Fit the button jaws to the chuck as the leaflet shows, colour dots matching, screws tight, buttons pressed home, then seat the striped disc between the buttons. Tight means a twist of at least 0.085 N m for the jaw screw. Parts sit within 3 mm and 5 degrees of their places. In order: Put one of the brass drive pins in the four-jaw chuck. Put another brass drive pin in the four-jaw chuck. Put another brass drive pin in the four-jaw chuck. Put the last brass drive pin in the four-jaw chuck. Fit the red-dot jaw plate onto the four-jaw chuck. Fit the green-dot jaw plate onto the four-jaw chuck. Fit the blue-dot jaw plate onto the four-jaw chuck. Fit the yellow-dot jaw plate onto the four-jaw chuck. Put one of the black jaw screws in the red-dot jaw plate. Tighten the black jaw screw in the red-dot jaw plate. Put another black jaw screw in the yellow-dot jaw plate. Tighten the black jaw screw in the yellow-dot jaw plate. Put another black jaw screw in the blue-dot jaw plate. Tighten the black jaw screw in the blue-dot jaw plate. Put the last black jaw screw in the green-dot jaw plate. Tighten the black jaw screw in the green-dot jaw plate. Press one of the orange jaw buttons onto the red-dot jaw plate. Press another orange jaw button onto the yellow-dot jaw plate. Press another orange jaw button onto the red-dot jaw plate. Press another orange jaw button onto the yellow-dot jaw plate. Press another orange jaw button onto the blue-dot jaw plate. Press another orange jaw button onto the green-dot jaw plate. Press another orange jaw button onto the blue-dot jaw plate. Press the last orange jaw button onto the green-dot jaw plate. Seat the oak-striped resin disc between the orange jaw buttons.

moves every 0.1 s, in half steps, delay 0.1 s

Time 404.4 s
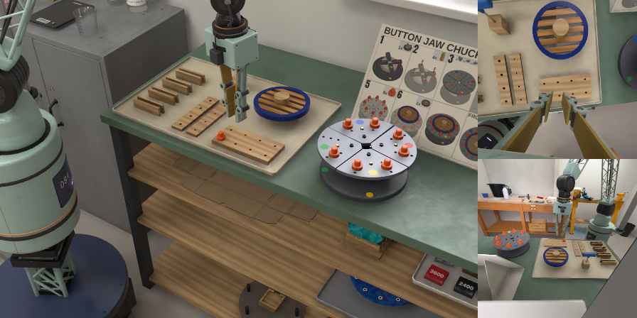C538 R488726591502600500567498425026e411551589

R466564505500502506500
R486562503
R496550501
R498530501
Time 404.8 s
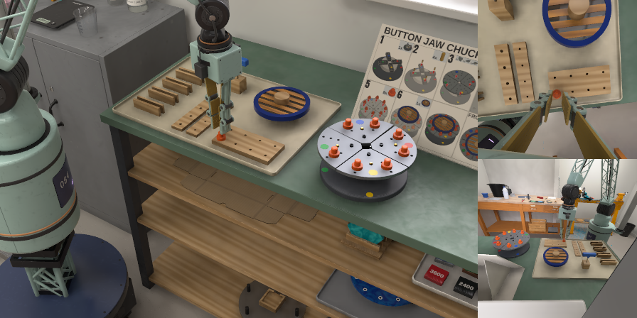C538 R479738592500600500566500425026e416554590

R500512500
hold
hold
hold
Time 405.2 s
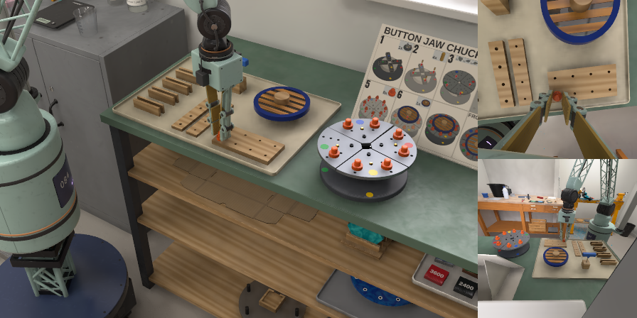C538 R479742592499600500566500425026e419556590

R500500500500500500474
hold
hold
hold
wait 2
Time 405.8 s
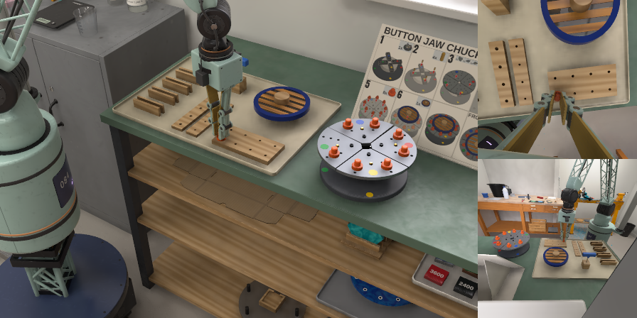C538 R479742592499600500566500425015e419556590

R500492500
R502474499
R511452496
R530436490
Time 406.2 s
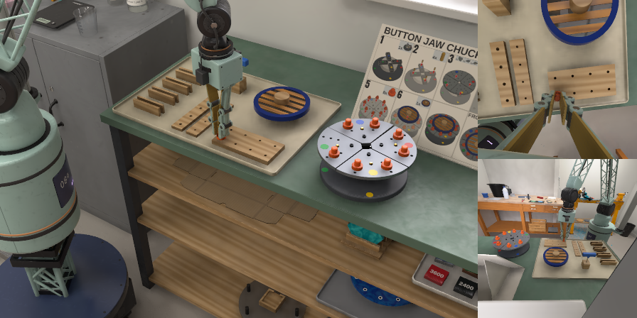C538 R479740592499600500566500425014e418555590

R554436479
R582450468
R600466459500500500500
R608474456
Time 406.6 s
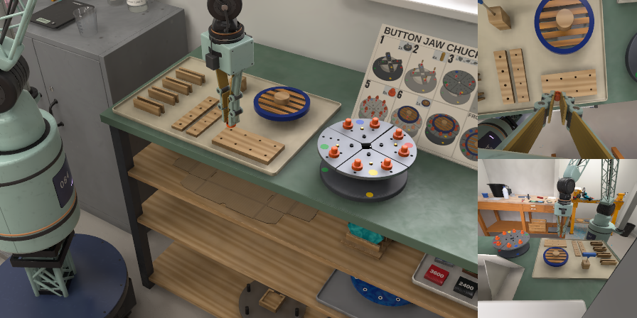C538 R489727588499600500566500425014e414552588

R608474456
R608472456
R608472456
R607472455
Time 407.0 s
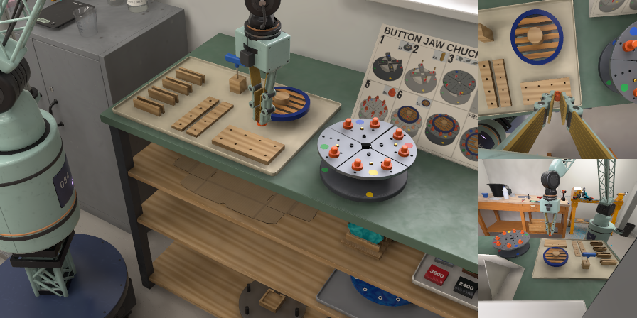C538 R511722580498600501566502425014e424559583

R610472456
R608474456
R606476457
R600480459
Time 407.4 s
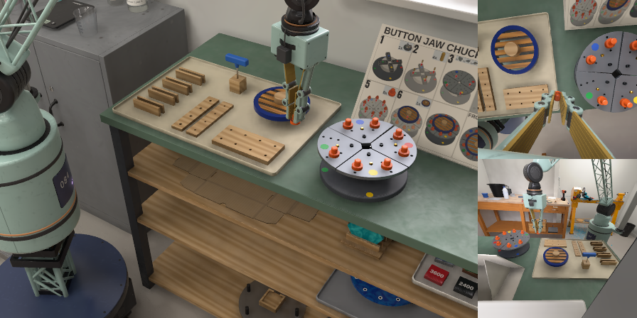C538 R532715572498600500566502425014e435567579

R588492466
R565518473
R543536483
R520542491
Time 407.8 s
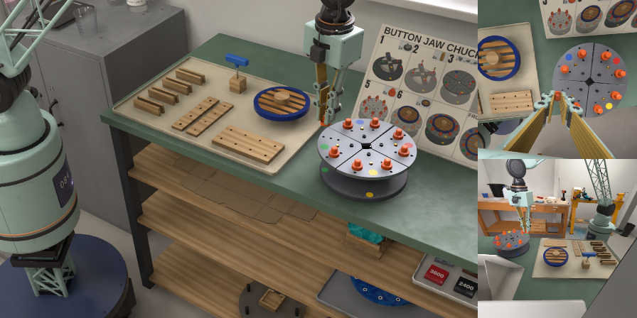C538 R550713565498600500566502425014e446577576

R506532498
hold
R500506500
hold
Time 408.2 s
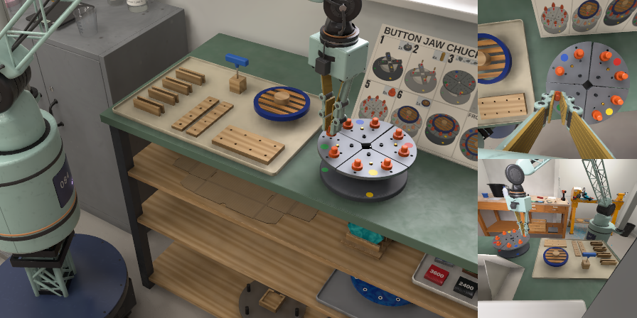C538 R553720564500600500566500425014e449580575

hold
hold
R499508498
R499516498
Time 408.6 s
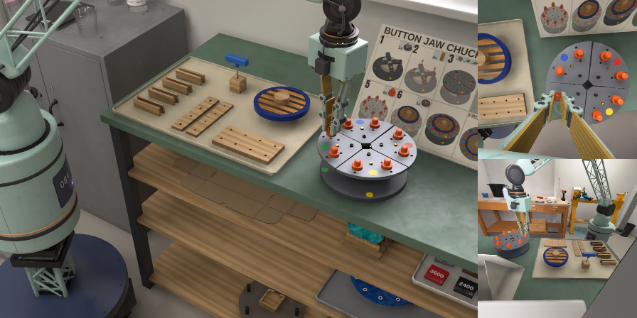C538 R553720564500600500566500425014e449580575

R499520498
R499516498
R499520498
R500522500
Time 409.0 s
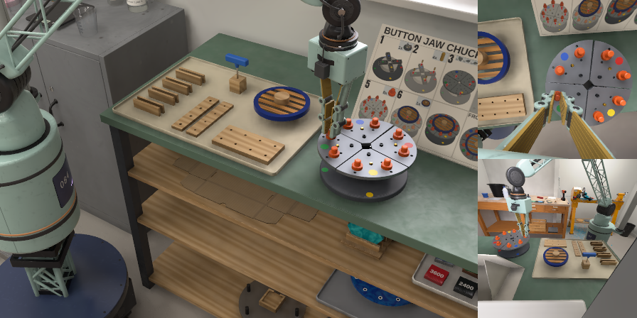C538 R552722564500600500566500425014e450581575

hold
hold
R500504500
R499496498
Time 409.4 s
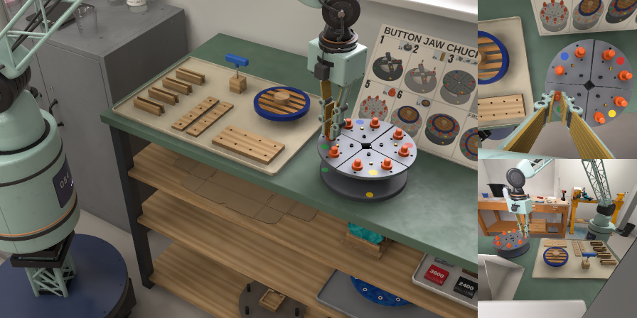C538 R553723564500600500566500425014e450581575

R499494498
hold
hold
R500500500500500500500
hold
